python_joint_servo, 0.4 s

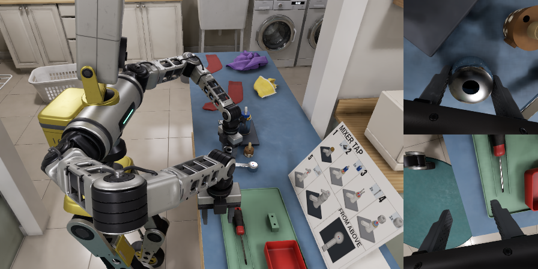R joints 120 37 -126 112 -73 66 -40, 406 -157 181, 1 0 -100, 97 25 1, 58. L joints 71 64 -97 104 75 -69 86, 395 311 17, 0 0 -100, 68 -74 0, 58. Torso joints 453. Base. Camera 456 -671 882, -14 77 -62, 98 18 0
right.servo_j([2.094, 0.642, -2.205, 1.954, -1.278, 1.153, -0.703])
right.gripper.move(0.058)
left.servo_j([1.234, 1.119, -1.696, 1.822, 1.306, -1.199, 1.507])
left.gripper.move(0.058)
torso.move(0.453)
base.move(0.000, 0.000, 0.000)

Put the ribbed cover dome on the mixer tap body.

left.servo_j([1.259, 1.138, -1.674, 1.851, 1.327, -1.241, 1.548])
left.gripper.move(0.047)
